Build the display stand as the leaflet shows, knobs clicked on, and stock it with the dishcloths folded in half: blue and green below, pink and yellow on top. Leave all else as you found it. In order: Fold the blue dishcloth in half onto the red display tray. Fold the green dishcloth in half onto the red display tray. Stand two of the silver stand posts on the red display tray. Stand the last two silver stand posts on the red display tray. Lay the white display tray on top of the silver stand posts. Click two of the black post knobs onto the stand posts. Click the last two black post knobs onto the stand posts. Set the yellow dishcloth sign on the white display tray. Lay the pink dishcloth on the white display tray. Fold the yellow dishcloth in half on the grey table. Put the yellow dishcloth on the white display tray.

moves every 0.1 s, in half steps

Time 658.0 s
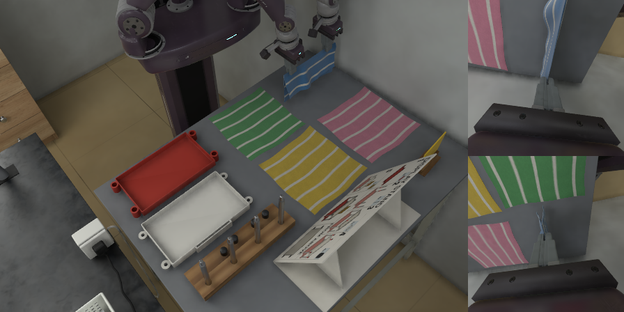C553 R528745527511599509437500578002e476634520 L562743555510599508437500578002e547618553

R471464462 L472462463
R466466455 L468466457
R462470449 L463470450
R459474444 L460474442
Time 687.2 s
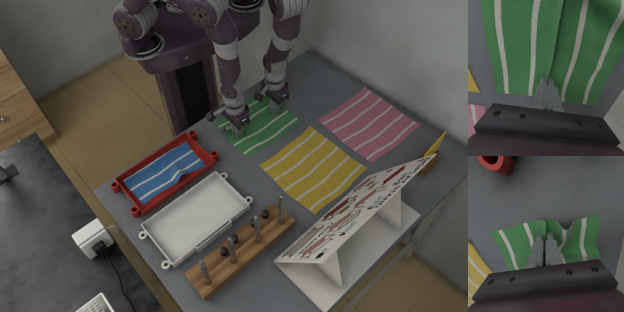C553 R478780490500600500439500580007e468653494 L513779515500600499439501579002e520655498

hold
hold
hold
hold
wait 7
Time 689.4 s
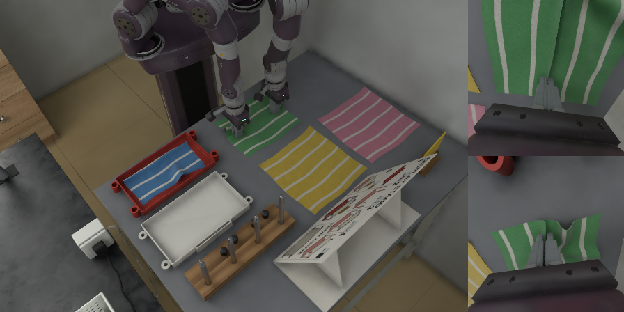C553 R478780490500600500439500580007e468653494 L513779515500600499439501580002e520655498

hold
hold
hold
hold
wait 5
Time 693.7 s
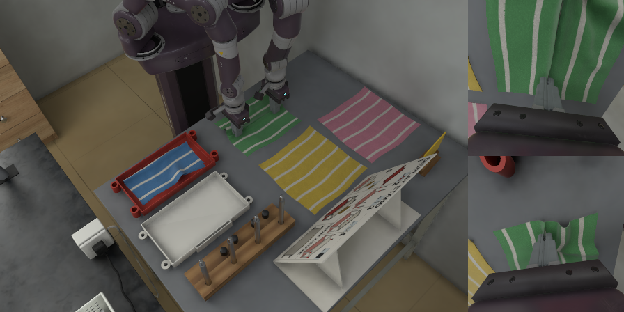C553 R478778490500600500439500580003e467651495 L513777515500600499439500580002e520652499

R497460499 L497458499
R497458499500500500500 L497456499
R496456498 L498456497
R498448494 L500450493
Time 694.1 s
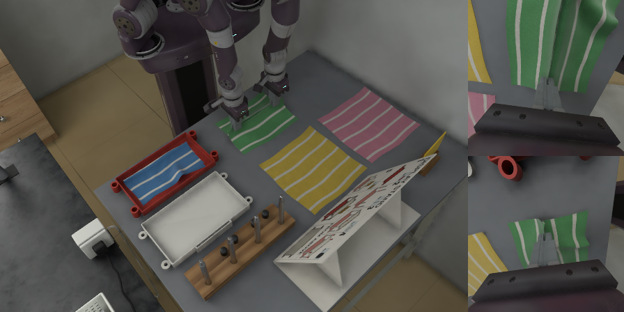C553 R478769489500600500439500579002e462643496 L512768514500600499439501580002e518643501

R498444490 L499444488
R497440485 L497440485
R495438482 L495438479
R492440478 L494440477
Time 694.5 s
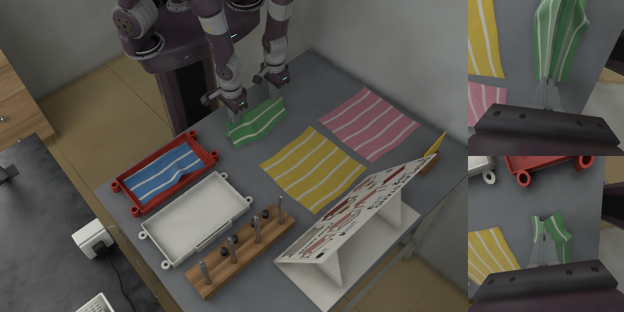C553 R478757486501600500439500579002e457632496 L512755511500600499439501580002e514629507

R490446475 L488446476
R482452471500498500500 L479452476
R470458467 L470458470500498500500
R461462464500498500500 L460462467500496500500
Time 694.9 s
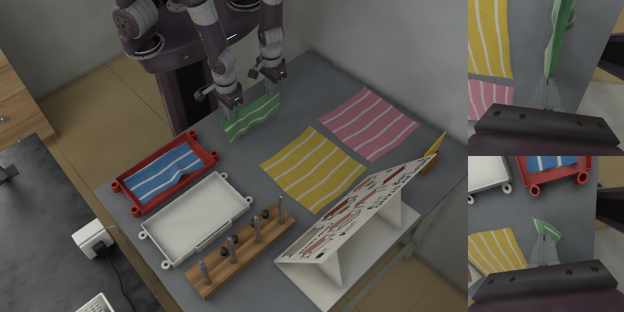C553 R474746480501600500439501579002e449624495 L508745505500600499439501579002e507618512

R454466461499496503500 L453466464500496500500
R445470455 L444468461500496500500
R438472448498498501500 L434470453
R431476446498496501500 L426476449500498500500
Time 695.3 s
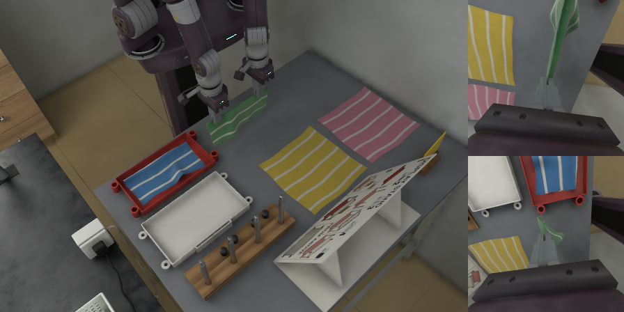C553 R463739470501600501437500578002e440619491 L497738497501600499437501578002e495613514

R430484444 L426484449499496503500
R431492443 L429492450
R434496443 L432498447
R433498442 L431500443
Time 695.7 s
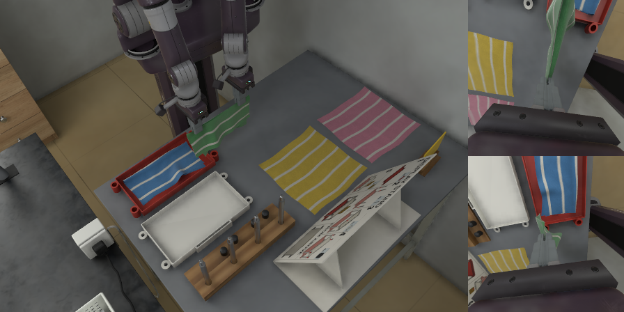C553 R449737458501600501436500577002e431617486 L482736486500600499436501576002e485614512

R430500437 L429502440
R427502434 L427504436
R426504435 L427504436
R431504439 L431504439
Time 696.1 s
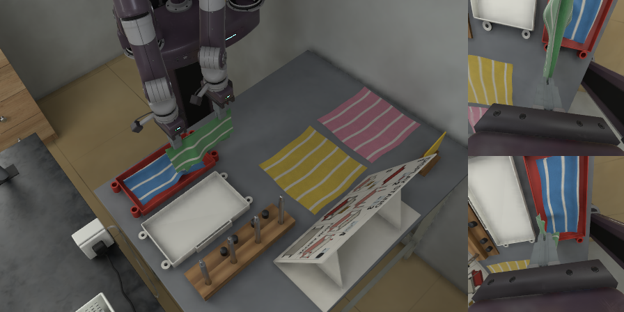C553 R434738445501600501436500577002e424619478 L467736472500600500435500576002e476620508

R433502442 L436504442
R440502449 L444504447
R449502455 L452506455
R458504464 L459508462
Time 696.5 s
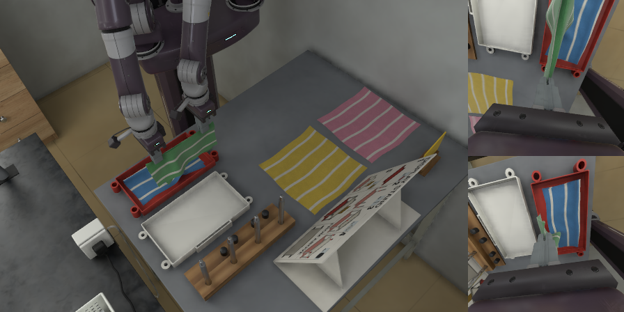C553 R421739433501600501436500577002e417622471 L454737461500600500436500576002e470628504

R464506469 L465508471
R470508474498498501500 L471512476
R472512478 L475514478
R476514483498500501500 L479516483
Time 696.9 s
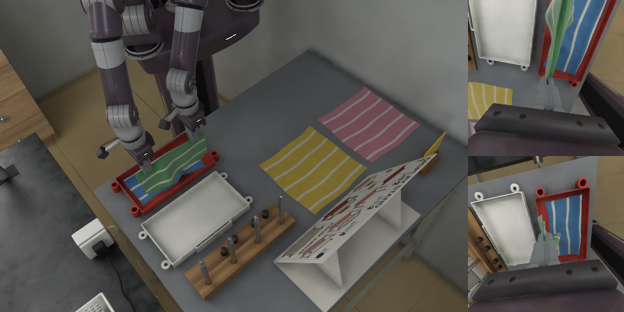C553 R414741427501600501435500576002e413625467 L447739455500600499435500576002e466634501

R481514486 L484516487
R487510492 L490512492
L497506499
R501498502498500501500
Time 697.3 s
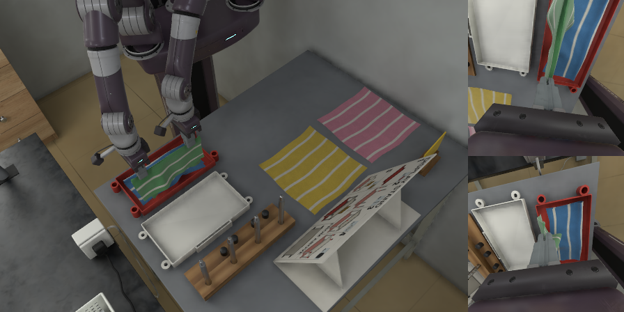C553 R411744425501600501435500576002e412627465 L444742452500600499435501576002e464637500

R502498503
hold
hold
hold
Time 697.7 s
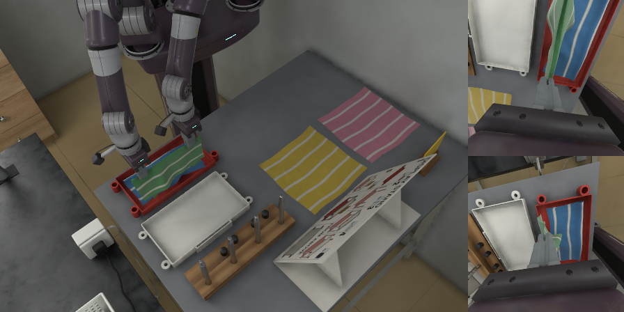C553 R411744425500600500435500576002e412627465 L445742453500600499435501576002e464637500

hold
hold
hold
hold
hold
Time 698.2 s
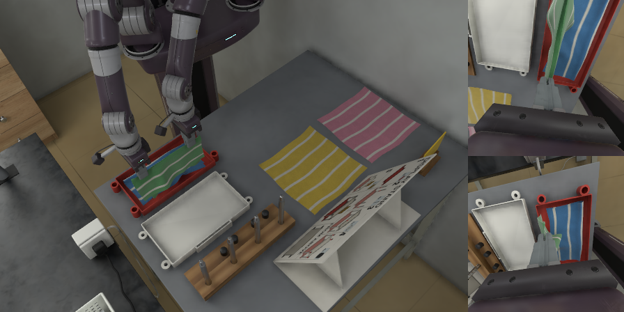C553 R411744425500600500435500576002e412627465 L445742453500600499435501576002e464637500

R478498528 L479498529
R457498554 L458498556
R448496562 L450498564
R453496559 L453498559
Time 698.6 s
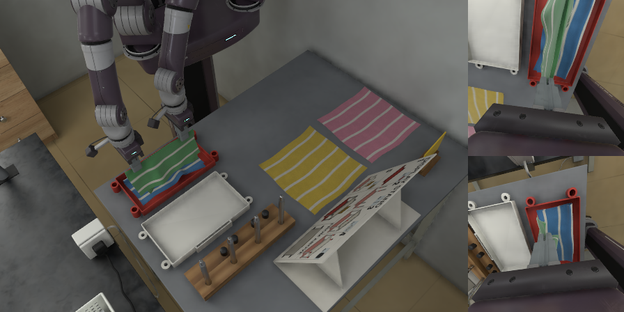C553 R404743433501600500435501576002e408625469 L438742461500600498435501576002e460634504

R461498549 L461500549
R466500543 L466500543
R471500535 L473500535
R476500531 L477500530
